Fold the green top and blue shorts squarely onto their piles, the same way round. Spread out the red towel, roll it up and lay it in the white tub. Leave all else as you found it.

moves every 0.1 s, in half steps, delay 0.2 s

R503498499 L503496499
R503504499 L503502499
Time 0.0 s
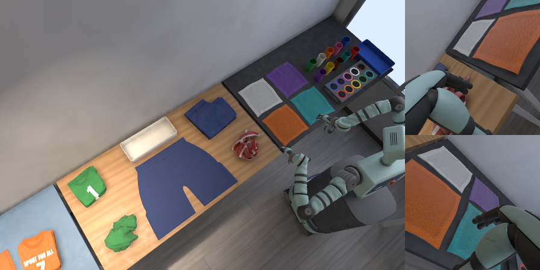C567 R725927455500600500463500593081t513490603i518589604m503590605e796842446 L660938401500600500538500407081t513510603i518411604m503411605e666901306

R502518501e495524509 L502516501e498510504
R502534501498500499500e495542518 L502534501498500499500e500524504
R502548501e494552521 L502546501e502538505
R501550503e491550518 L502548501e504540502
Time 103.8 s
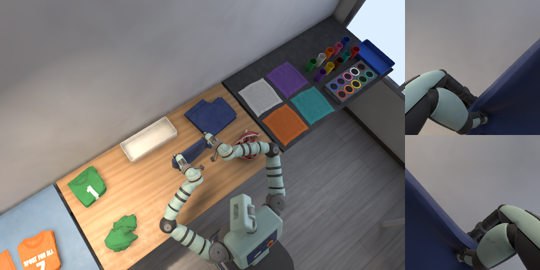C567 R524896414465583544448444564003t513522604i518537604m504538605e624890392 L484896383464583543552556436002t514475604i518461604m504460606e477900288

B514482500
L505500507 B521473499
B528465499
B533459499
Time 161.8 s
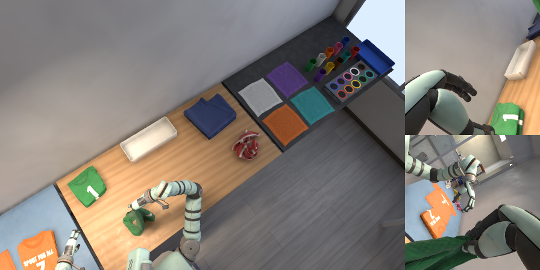C567 R436855305455589503422463451000t512535605i518541605m503539606e510884330 L371875270499592539502539408051t512492604i518429605m503429605e346902197

hold
hold
hold
R501498498500502500500
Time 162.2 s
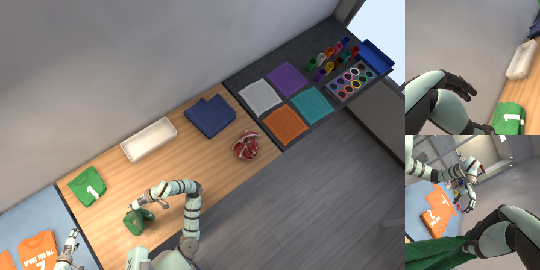C567 R437855305455589503422463450000t512535605i518541605m503539606e510884332 L370875271499592539502539408051t512492604i518429605m503429605e345902198

R501498498
hold
hold
hold
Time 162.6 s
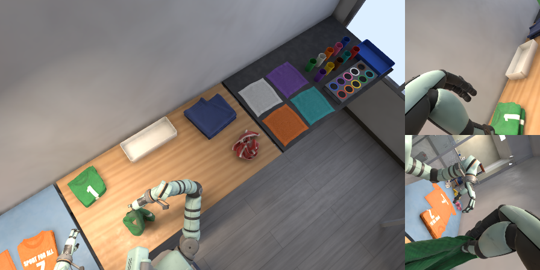C567 R437855305455589503421463451000t512535605i518541605m503539606e510884332 L370875271499592539502539408051t512492604i518429605m503429605e345903198

hold
L512504515493508492500t500502500i500498500m500498500
L523512534486516484500
L528516543483520480500i500499500
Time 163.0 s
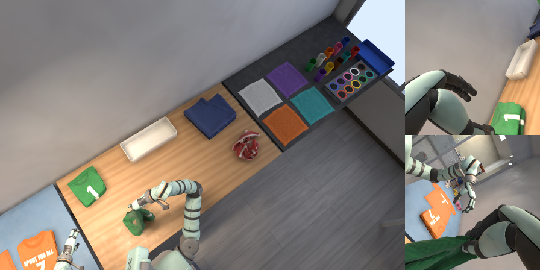C567 R437855305455589503421463451000t512535605i518541605m503539606e510884332 L370875271499592539502539408051t512492604i518429605m503429605e345902198

L528516543483520480500
L527516540483520480500
L527514540483520480500
L527514540483520480500
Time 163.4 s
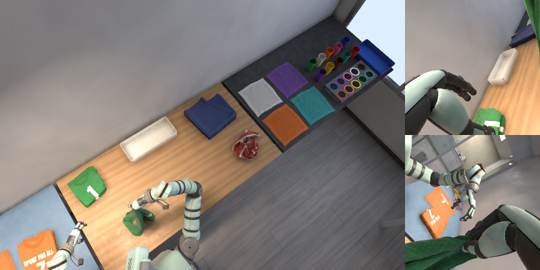C567 R437855305455589503421463451000t512535605i518541605m503539606e510884332 L375879280517595526494528404054t512494604i518427605m503427605e347902207

L527516540484518483500
L527516540484518483500
L527516540483520480500
L527518540483520480500
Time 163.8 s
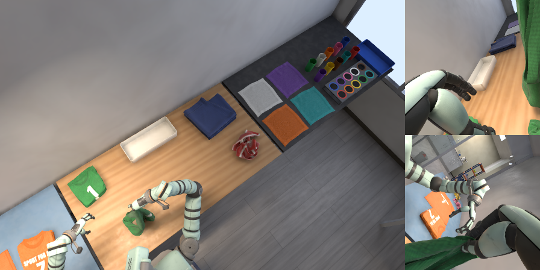C567 R437855305455589504421463451000t512535605i518541605m503539606e510884332 L382883289533594510482516403054t512494604i518427605m503427605e351902218

L528518539485518481500
L530516529489514486500
L533516519492508489500e519518534
L535516515493506492500
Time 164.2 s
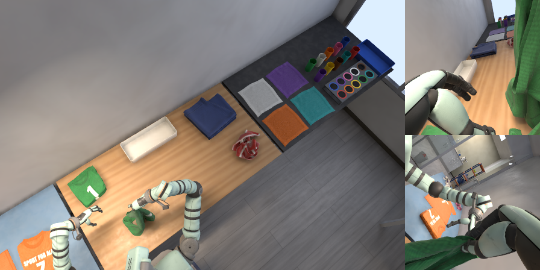C567 R437855305455589503421463451000t512535605i518541605m503539606e510884332 L388887297547588491469507405054t512494604i518427605m503427605e356903229

L536516514495508493500
L535518515495508493500
L535516515493506492500
L535516515493506492500
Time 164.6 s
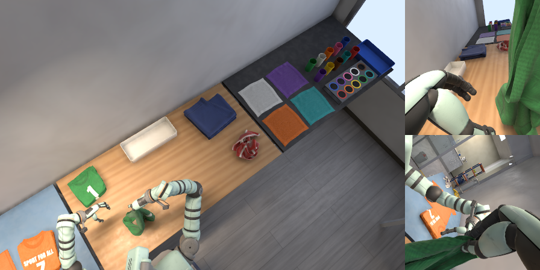C567 R437855305455589503421463451000t512535605i518541605m503539606e511884332 L395891302552584483463504407054t512494604i518427605m503427605e360906235

L536516514495508493500
L538516514495508493500
L533516514495508493500
L519510507496504496500
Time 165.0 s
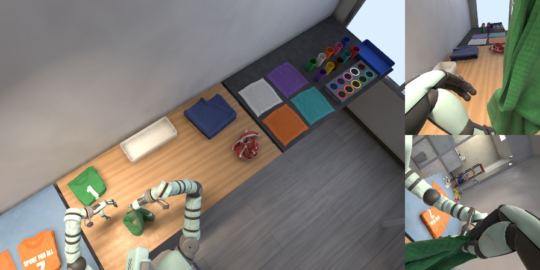C567 R437855305455589503421462451000t512535605i518541605m503539606e511884332 L403895306556579475458501409054t512494604i518427605m503427605e363908240

L507500499
hold
hold
hold
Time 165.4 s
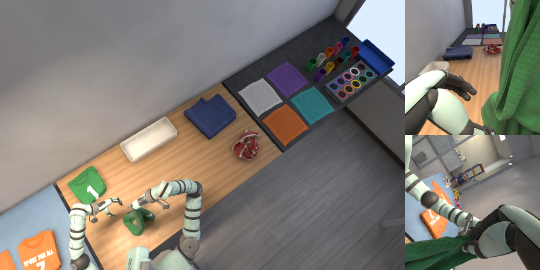C567 R437855305455589503421462451000t512535605i518541605m503539606e511884332 L408898308557576471455499411054t512494604i518427605m503427605e366910243

hold
L499498497
L497498496
hold
hold
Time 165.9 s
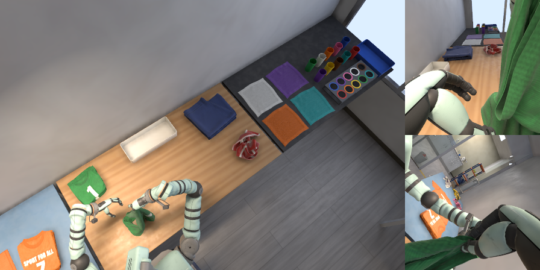C567 R437855305455589503421462451000t512535605i518541605m503539606e511884332 L408898308558576471455500411054t512494604i518427605m503427605e366910243

hold
L508502493
L516506490501496498500
L517508488
L517510488499496497500
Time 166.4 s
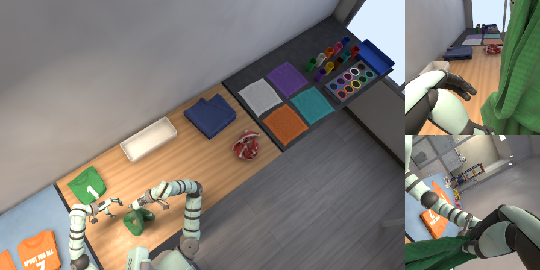C567 R437855305455589503421462451000t512535605i518541605m503539606e511884332 L409898307558576471456500410054t512494604i518427605m503427605e365911242

L517510488499496497500
L517510488499496497500
L517508488499496497500
L517508488499496497500
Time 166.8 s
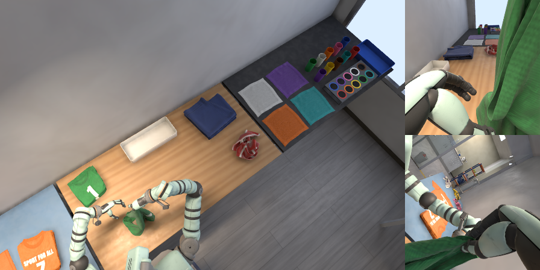C567 R437855305455589503421462451000t512535605i518541605m503539606e511884332 L412901306560575473459500409054t512494604i518427605m503427605e363914241

L517508488500496500500
L517508488500496500500
L517510488499496497500
L517510488499496497500
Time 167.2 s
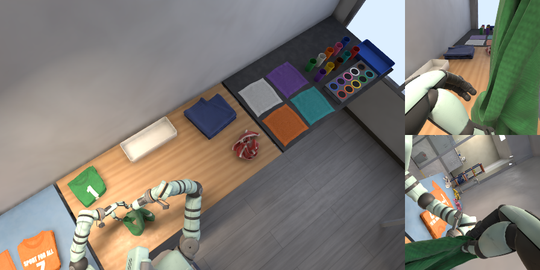C567 R437855305455589503421462451000t512535605i518541605m503539606e511884332 L417904304562575475462500408054t512494604i518427605m503427605e362918239

L517508488501494498500
L516508490501496498500
L511504492
hold
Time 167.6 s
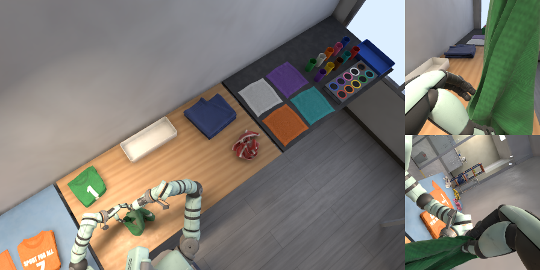C567 R437855305455589503421462451000t512535605i518541605m503539606e511884332 L420906302564574477465501406054t512494604i518427605m503427605e360921238

hold
hold
Lt500496500i500504500m500503500
Lt500494500i500505500m500505500
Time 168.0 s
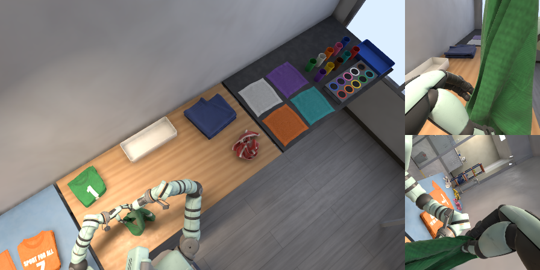C567 R437855305455589503421462451000t512535605i518541605m503539606e511884332 L421907302564573477466501406054t512494604i518428605m503427605e360922238

Li500505500
Lt500495500i500505500m500505500
Lt500496500i500505500m500505500
Lt500496500i500505500m500505500
Lt500496500i500505500m500504500
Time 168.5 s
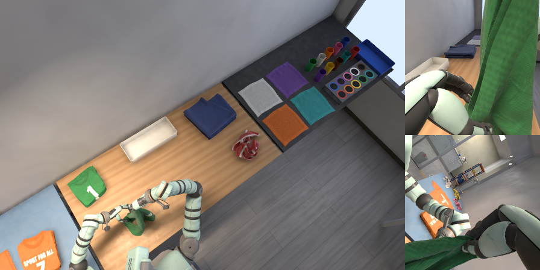C567 R437855305455589503421462451000t512535605i518541605m503539606e511884332 L421907302564573477465501406043t513489604i518433605m503433605e360922238

Lt500496500i500505500m500504500
Lt500496500i500505500m500504500
Lt500496500i500505500m500504500
Lt500496500i500505500m500504500
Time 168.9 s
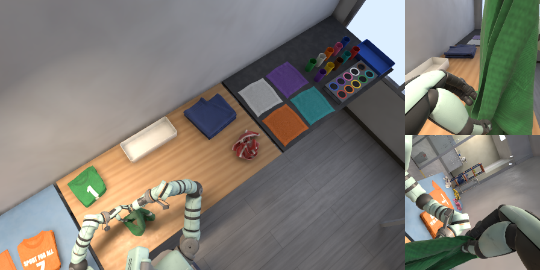C567 R437855305455589503421462451000t512535605i518541605m503539606e511884332 L421907302564573477465501406033t513484604i518439605m503438605e360922238

Lt500496500i500505500m500504500
Lt500496500i500505500m500504500
Lt500495500i500505500m500504500
Lt500495500i500505500m500504500
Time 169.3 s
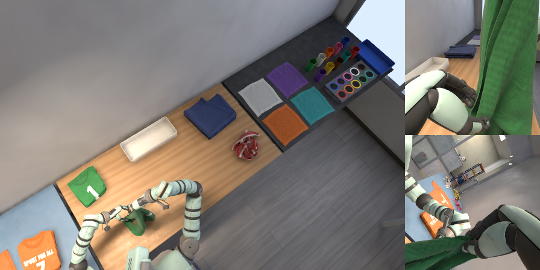C567 R437855305455589503421462451000t512535605i518541605m503539606e511884332 L421907302564573477465501406023t513480605i518445605m503443605e360922238

Lt500495500i500505500m500504500
Lt500495500i500505500m500504500
Lt500495500i500506500m500504500
Lt500495500i500506500m500504500
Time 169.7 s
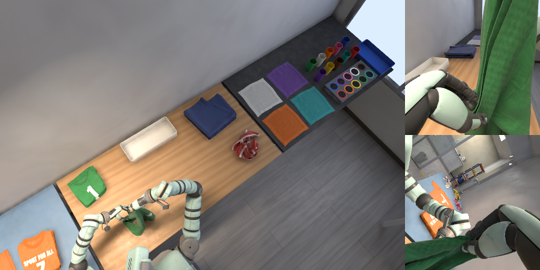C567 R437855305455589503421462451000t512535605i518541605m503539606e511884332 L421907302564573477465501406012t513474605i518451606m503448605e360922238

Lt500495500i500506499m500504500
Lt500495500i500506498m500505500
Lt500494499m500505500
Lt500493499m500505500
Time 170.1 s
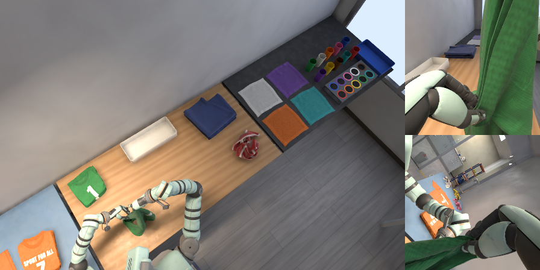C567 R437855305455589503421462451000t512535605i518541605m503539606e511884332 L421907302564573477465501406002t513469605i518457606m503453605e360922238

Lt500497499i499501500m500505500
Lm500506500
Lt501487496i498507498m500503498
Lt503473489i498516493m501507495
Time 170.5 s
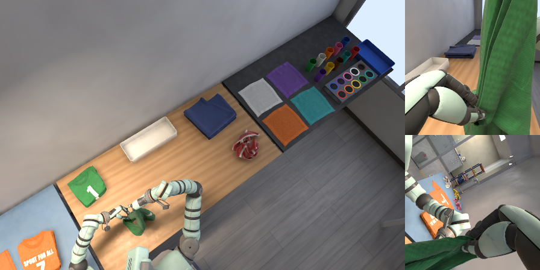C567 R437855305455589503421462451000t512535605i518541605m503539606e511884332 L421907302564573477465501406000t512468605i519457606m503457606e360922238

Lt505462479i497524487m501511492
Lt506461477i497526485m501512492
hold
hold
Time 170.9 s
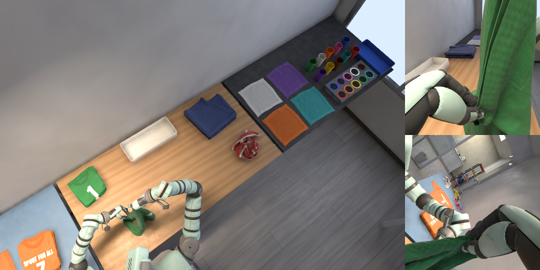C567 R437855305455589503421462451000t512535605i518541605m503539606e511884332 L421907302564573477465501406000t512466605i518458606m504459605e360922238

hold
hold
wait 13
R502498501497512501500 L490482488504492506500
R504498506496522500500 L480468481508484515500
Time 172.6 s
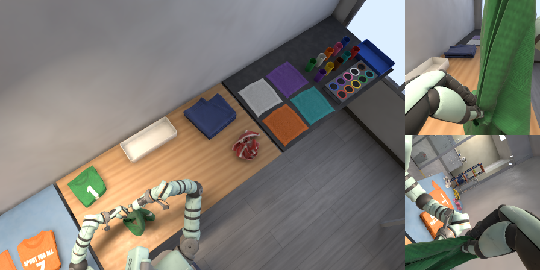C567 R437855305455589503421462451000t512535605i518541605m503539606e511884332 L421907302564573477465501406000t511465605i518458605m504458605e360922238

R505496507496526500500 L477462475509482518500
R505498507495526502500 L477464475509482518500
R504500509495526502500 L476466477510482516500
R504500511493528501500 L476466477510484516500e488472478
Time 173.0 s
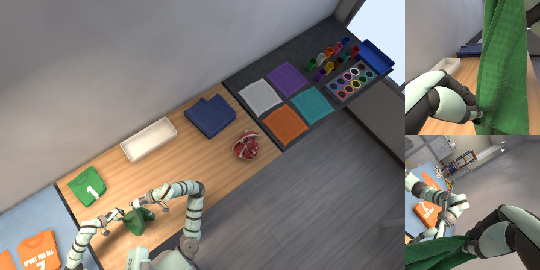C567 R438855307456589507415461466000t512535605i518541605m503539606e514883331 L417901298558581488476503403000t511465605i518458605m504458605e357916234

R503498508493526501500 L476464477509484518500
R504498506496526500500 L476464477511482519500
R505496507496526500500 L479464476511482519500
R505498507496526500500 L480464477509484518500
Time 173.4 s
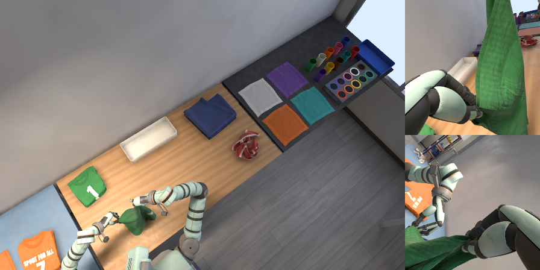C567 R438856310457590512410459486000t512535605i518541605m503539606e518883330 L411894294547588501488507401000t511465605i518458605m504458605e354908228

R501498507495526502500 L482460482508484515500
R496498507495524502500 L485458486508484515500
R495498509496524500500 L486456488508484515500
R496498507496524500500 L488454487508486515500
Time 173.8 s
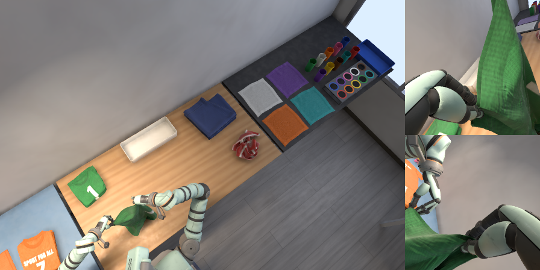C567 R439856313459590516409458506000t513535605i518541605m503539606e520881328 L406887291535593513500514401000t511465605i518458605m504459605e353900222

R497498505496522500500 L488454487510486516500
R495498506495522502500 L488456487510484516500
R495498506495524502500 L488456487508484515500
R496498507496524500500 L488456487508484515500e512474495
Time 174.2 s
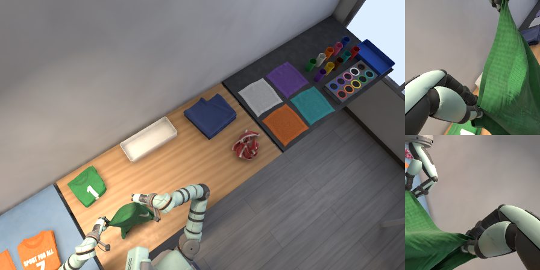C567 R437856315462591519412459523000t513535605i518541605m503538606e520879327 L403877289521595522509521403000t511465605i518458605m504459605e355890218

R496498507497524501500 L488456487510486516500
R496496507497524501500 L488456487508486515500
R496498507495522502500 L488456487508484515500
R496498507495522502500 L488454487510484516500
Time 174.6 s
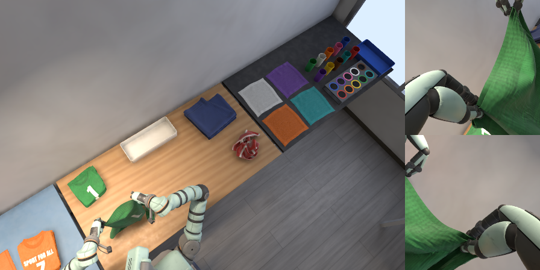C567 R436857317466591523418459540000t513535605i518542605m503538606e519876326 L399868287507595530518528406000t511465605i518458605m504459605e358883216

R496498507496524500500 L488456487510484516500
R495498506496522500500 L490460488509486513500
R497496501497514501500 L493474492505492507500
R501496498
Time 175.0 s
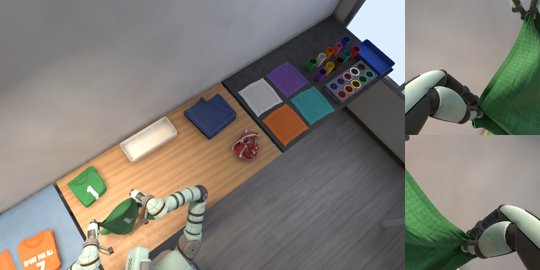C567 R435857320469592525427461556000t513535605i518542605m503538605e517873324 L396859285492593536525537410000t511465605i518458605m504459605e361876213

hold
hold
hold
L502496496
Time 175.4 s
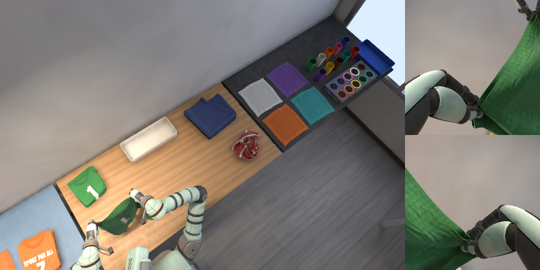C567 R435857320470592525429461559000t513535605i518542605m503538606e516872323 L395857285489592537526539412000t511465605i518458605m504459605e363874212

hold
L504496497
hold
hold
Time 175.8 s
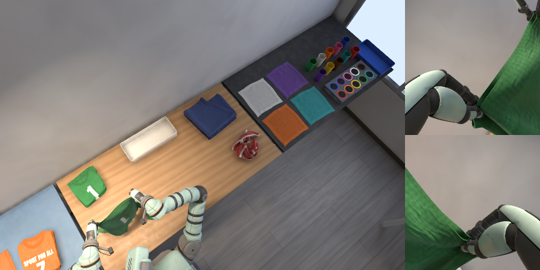C567 R435857320470592525429461559000t513535605i518542605m503538606e516872323 L395857285490592537526539412000t511465605i518458605m504459605e363874212

hold
R500496496 L502496496
R501486494e501492498 L503486495e503490495
R505474491e505478494 L504474493501500503500e505472482
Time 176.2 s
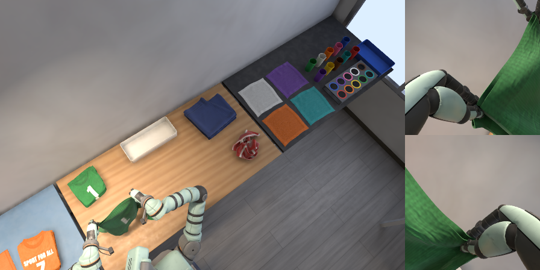C567 R435857320470592525429461559000t513535605i518542605m503538606e516872323 L395857285490592537526539412000t511465605i518458605m504459605e363874212

R507462490502500501500e511464492 L507462490e508458475
R507454490e512456490 L507454490e508450475
R505448494e510450489 L505446494e512446477
R501442498500500500500e505448487 L501442498e514444480
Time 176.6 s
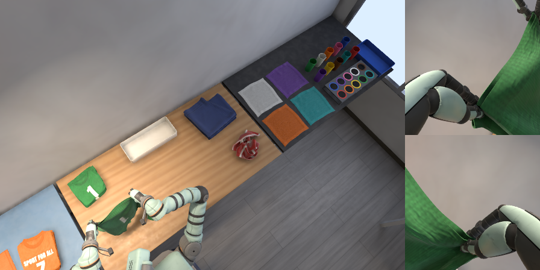C567 R436851319470592526429460558000t513535605i518542605m503538606e518867321 L396851284488592537526539412000t511465605i518458605m504459605e364868209

R498448499e505452489 L498450499e511452483
R500454500e507456490 L498456499502500501500e509456487
R500458500e509458491 L500460500e506460488
R501460498e506460492 L501458498e508460488
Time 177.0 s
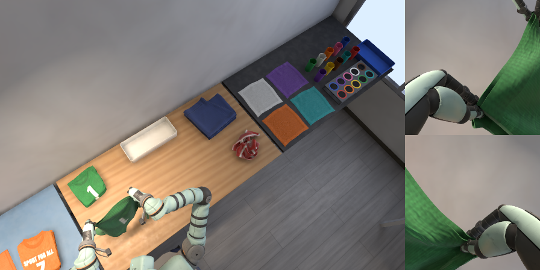C567 R436839318470592526429460558000t513535605i518542605m503538606e520855318 L397839283489592537526539412000t511465605i518458605m504459605e368855203

R502462496e505462494 L502460496e507460490
R501460498e505460494 L501460498e507460490
R499456497e505456491 L501458498e509458491
R499458497e505458491 L499458497e508460493
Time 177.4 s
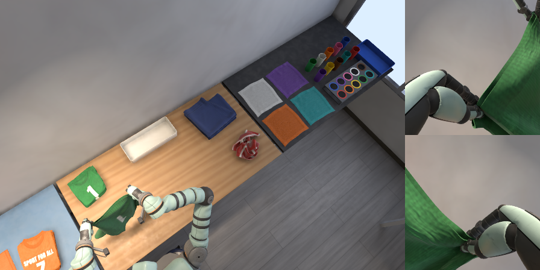C567 R436830318470592526429460558000t513535605i518542605m503538606e522845316 L397830283488592538525540412000t511465605i518458605m504459605e370845200

R500460500e504460493 L498458499e510460494
R500460500e503462495 L500460500e509460496
R500458500e501460494 L500458500e509460496
R500458500e501460494 L500458500e509460496
